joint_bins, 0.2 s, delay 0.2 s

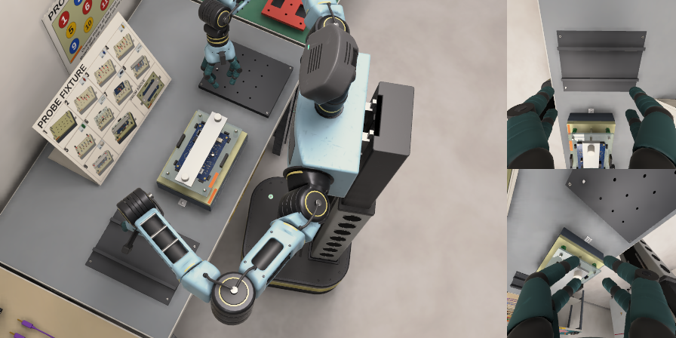R joints 103 72 -103 129 -70 76 30, 343 -181 177, -14 32 -94, -91 -41 -1, 32, tips 18 -24 131, 19 24 131, -19 24 131, -19 -24 131. L joints 116 66 -117 108 -81 83 23, 451 304 178, 0 0 -100, 96 -28 0, 103, tips 19 60 131, 19 -60 131, -19 -60 131, -19 60 132. Torso joints 770. Base. Camera 174 660 1672, 2 -36 -93, -99 -16 4

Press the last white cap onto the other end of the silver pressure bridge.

128 128 128 128 128 128 128 71 128 128 128 128 128 128 128 128 128 128 128 128 128 128 128 128 128 128 128 236 128 128 128 128 128 128 128 128 128 128 128 128 128 128 128 128
